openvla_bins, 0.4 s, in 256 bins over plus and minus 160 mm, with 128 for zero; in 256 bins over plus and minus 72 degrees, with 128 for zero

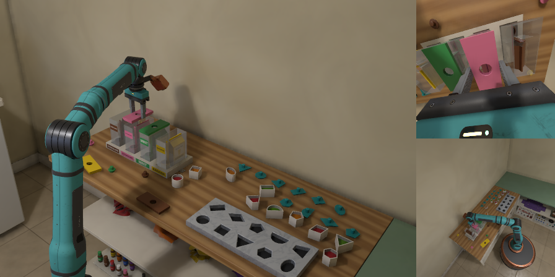R -317 -113 1995, -2 87 50, -78 -33 54, 57. Base. Camera 1103, 2 -87 -50

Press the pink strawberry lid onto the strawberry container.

129 129 128 128 128 128 110 128 128 128
